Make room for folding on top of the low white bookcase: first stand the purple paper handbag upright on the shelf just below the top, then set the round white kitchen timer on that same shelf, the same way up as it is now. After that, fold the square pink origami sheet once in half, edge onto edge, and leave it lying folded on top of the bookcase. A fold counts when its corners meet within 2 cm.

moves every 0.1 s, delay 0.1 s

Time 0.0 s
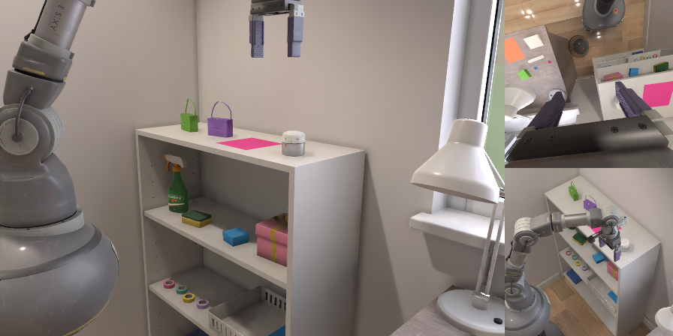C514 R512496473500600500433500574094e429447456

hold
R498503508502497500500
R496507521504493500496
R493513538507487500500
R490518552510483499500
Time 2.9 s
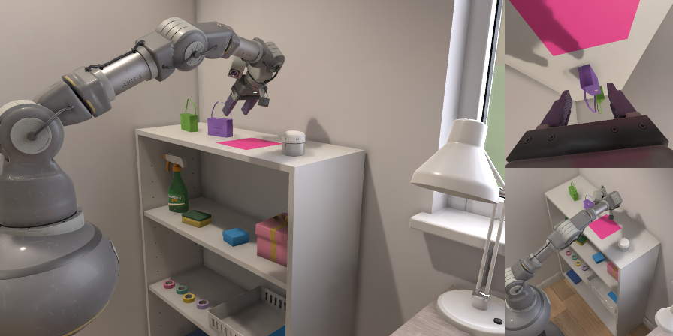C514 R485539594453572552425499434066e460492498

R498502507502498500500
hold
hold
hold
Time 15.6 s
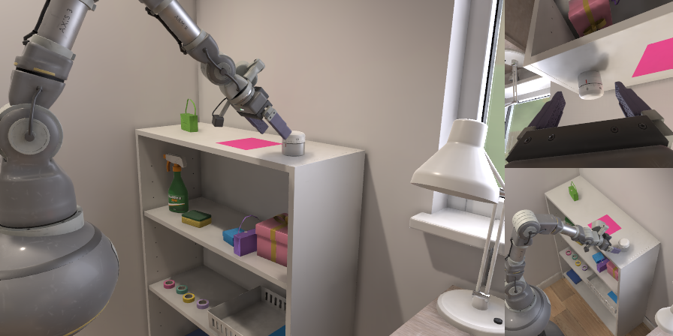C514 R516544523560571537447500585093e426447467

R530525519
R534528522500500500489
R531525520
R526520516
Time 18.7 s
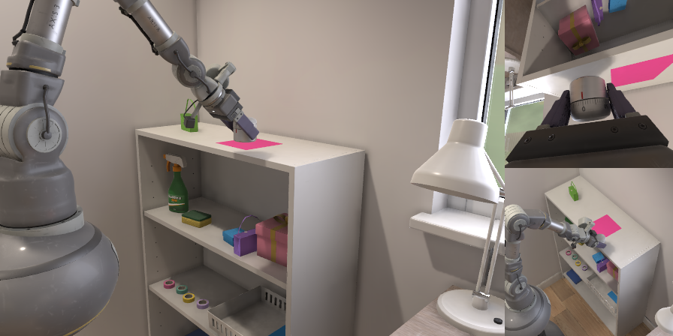C514 R492546529559571538446500584065e408443471

R437532512499498501500
R444542517499498501500
R452549521500497501500e506513538
R460555524500497501500e513520550
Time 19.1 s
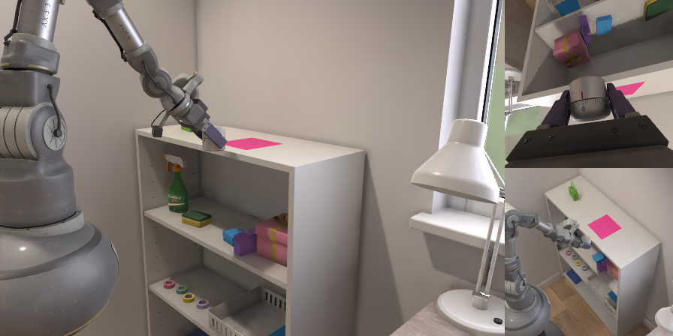C514 R472555533558572539444500583065e404445478

R466558525500497501500e516527557
R469561526500497501500e514534562
R471562527500497501500e511540563
R473562528500497500500e509545562
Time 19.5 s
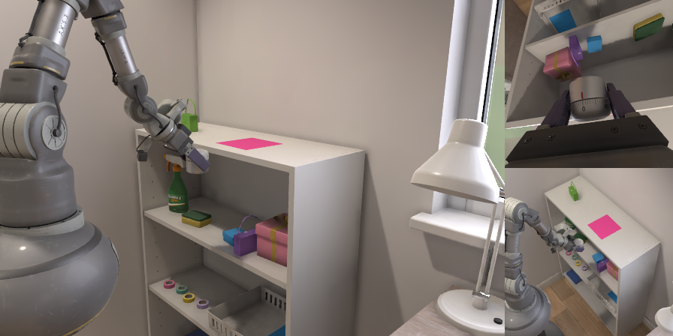C514 R461574541556572540442500581065e408454496

R475562529500497500500e507549559
R478561531500496500500e507553555
R483561534501495500500e507555551
R491560538501493500500
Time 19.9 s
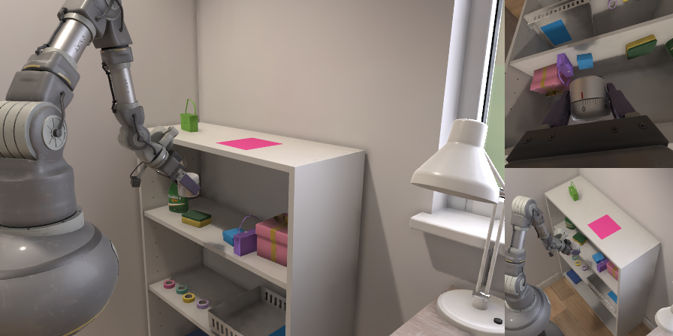C514 R455591549555572541440501580065e410466511

R498559541501492500500
R507556544501491500500
R513552546501490500500
R520547547501489499500
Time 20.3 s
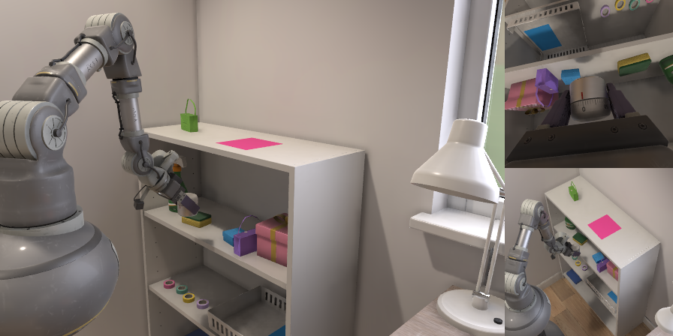C514 R453613564552572546433500574065e415489527

R524541545501489499500
R523532538501491499500
R519523529501493499500
R513513518501495499500
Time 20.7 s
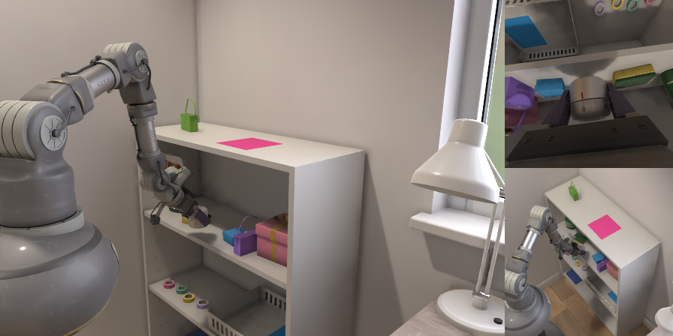C514 R460626577547571552425500567065e421503531

hold
R504500504
hold
hold
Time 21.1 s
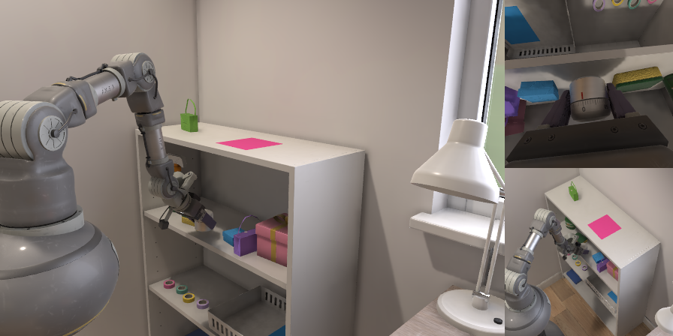C514 R462629581545571554423500564065e423505531

hold
hold
R504504504
R508509509
R510514512
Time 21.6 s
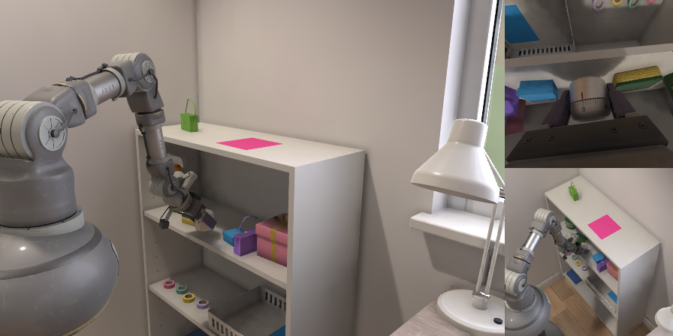C514 R463629581545571554423500564065e423507531

R510514511
R506514507
R504512504500500500515
R501508502
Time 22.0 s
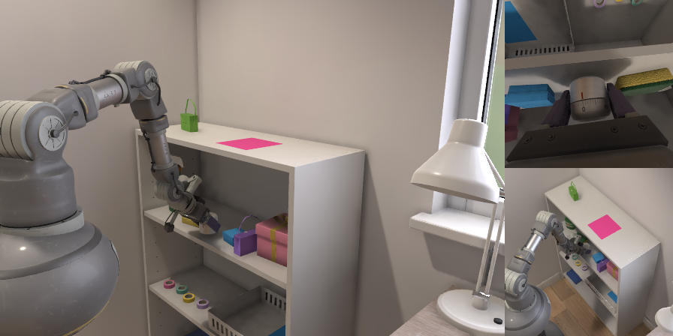C514 R466634585545571554423500564065e424512532

R500504501
hold
hold
hold
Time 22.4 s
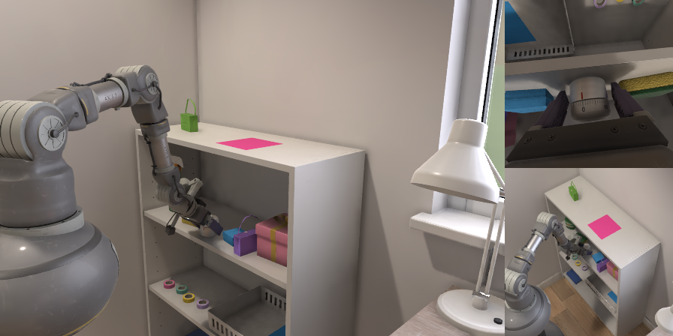C514 R466635585545571554423500564080e424513532

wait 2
R492492490
R485484480
R477472467499499501500
R474464459498498502500
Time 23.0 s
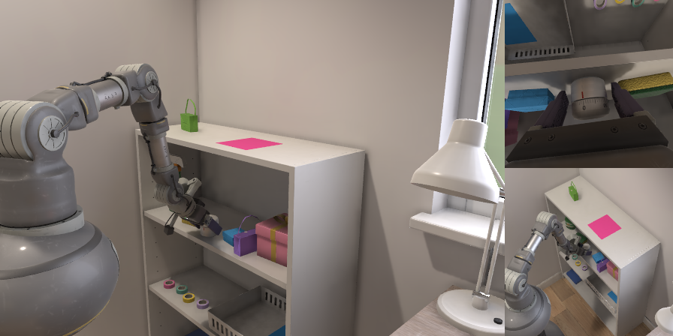C514 R463633582545571554423500564080e423508532

R475458453495497504500
R477454450493496505500
R481451451492496506500
R484448452491496507503
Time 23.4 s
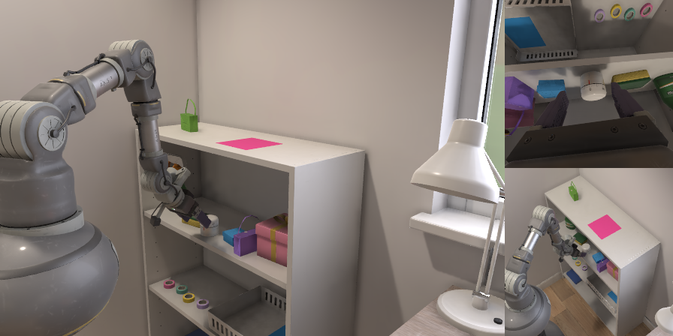C514 R455620568541575552421500561080e423490525

R488444457491497507500
R491440462490498508504
R496436469490499508500
R500433475489500508503
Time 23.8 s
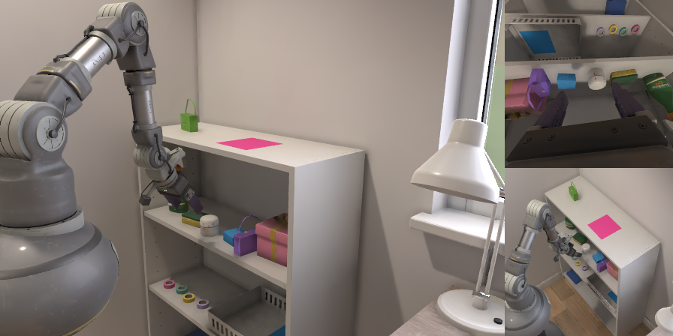C514 R451603555533582546419500559084e421469510

R504431480489501508500
R506430483489502508500
R508430485490502508500
R509429487490502508505
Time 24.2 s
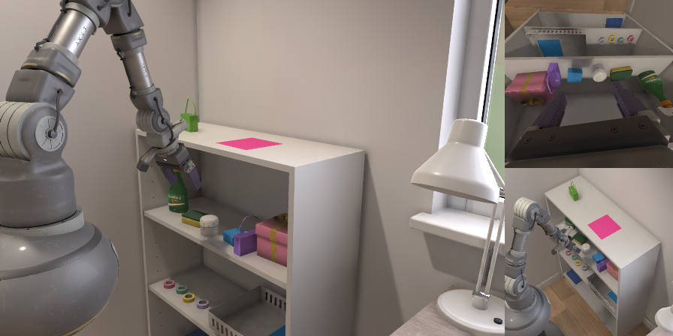C514 R452581548526589536419500559087e414453492

R514430491489503508500
R520432496488504509500
R529439504488505509500
R539447513488506510500
